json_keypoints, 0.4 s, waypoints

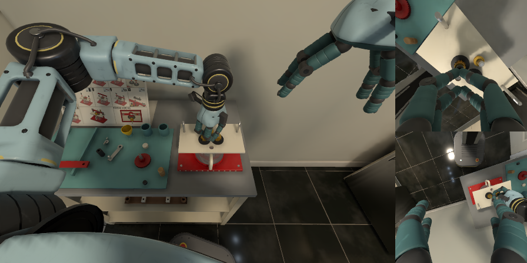R 402 -120 420, 0 0 -100, 0 100 0, 112, tips 19 -66 131, 19 66 131, -19 66 131, -19 -66 131. L 441 81 175, 1 1 -100, 88 -47 1, 0, tips 19 3 130, 19 -9 131, -19 -6 131, -19 6 131. Base. Camera 123 22 585, 60 19 -78, 30 -95 0
{"right": {"points": [402.2, -120.0, 539.8, 402.0, -185.9, 419.8, 402.0, -54.2, 419.8], "thumb": [18.6, -65.9, 131.1], "index": [18.6, 65.7, 131.2], "middle": [-18.6, 65.7, 131.2], "ring": [-18.6, -65.7, 131.2]}, "left": {"points": [439.0, 79.1, 294.7, 449.5, 75.9, 174.8, 431.9, 85.3, 174.7], "thumb": [19.0, 2.8, 129.9], "index": [18.6, -9.0, 131.1], "middle": [-18.6, -6.1, 130.9], "ring": [-18.6, 5.8, 130.8]}, "base": [0.0, 0.0, 0.000]}

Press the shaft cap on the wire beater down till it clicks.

{"right": {"points": [403.9, -119.0, 539.9, 403.6, -185.0, 420.0, 403.6, -53.3, 419.9]}, "left": {"points": [439.3, 82.2, 299.3, 448.4, 77.6, 179.3, 430.7, 87.0, 179.2], "thumb": [18.9, -2.2, 127.5], "index": [18.6, 3.2, 126.2], "middle": [-18.6, 4.0, 125.9], "ring": [-18.6, -4.1, 125.8]}, "base": [-0.2, 0.0, 0.000]}
